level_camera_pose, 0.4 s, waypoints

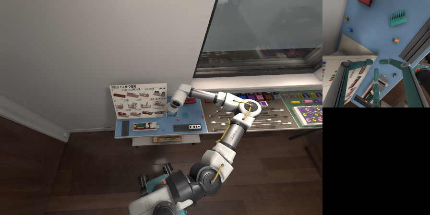R 46 930 469, -18 97 15, 4 15 -99, 23, tips 0 -18 200, 15 8 199, -16 9 200. Base. Head -22 60. Camera 1012, 0 87 49, 100 0 0
R512733367482597515504515401023t500500500i500500500m500500500 B500500500 E500500

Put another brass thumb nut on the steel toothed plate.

R530733395461587531540546421023
